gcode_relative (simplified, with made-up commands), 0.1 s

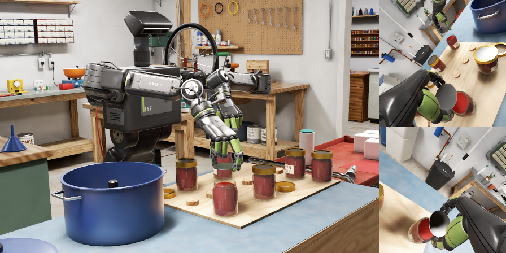R 657 -256 1039, 1 -1 -100, 100 -4 1, 64, tips 15 8 124, 24 87 125, 6 87 125, -10 40 63, -21 39 57. L 421 34 1039, -1 0 -100, -89 46 1, 64, tips 15 -9 124, 24 -88 126, 7 -87 126, -10 -41 64, -22 -39 58. Base. Camera 1518 -1282 1383, -69 71 -17, 72 69 -3

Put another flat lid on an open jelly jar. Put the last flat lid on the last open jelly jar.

T1 G91 G1 X-1.8 Y2.1 Z-6.4 A0.0 B0.0 C0.3 S61.0
T2 G91 G1 X-2.3 Y-0.2 Z-6.2 A0.0 B0.0 C0.0 S61.3
